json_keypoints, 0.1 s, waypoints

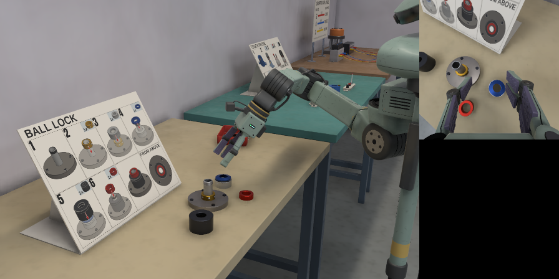R 541 357 961, 38 44 -82, 75 -66 0, 68. Base. Camera -257 1260 1423, 65 -69 -32, -73 -69 0
{"arm": {"points": [495.2, 304.9, 1058.9, 507.7, 386.3, 961.2, 573.6, 328.3, 960.8]}, "base": [0.0, 0.0, 0.000]}

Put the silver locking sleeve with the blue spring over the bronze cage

{"arm": {"points": [502.1, 287.0, 1040.0, 516.7, 366.2, 940.8, 580.6, 305.9, 941.0]}, "base": [-0.7, 0.0, 0.000]}
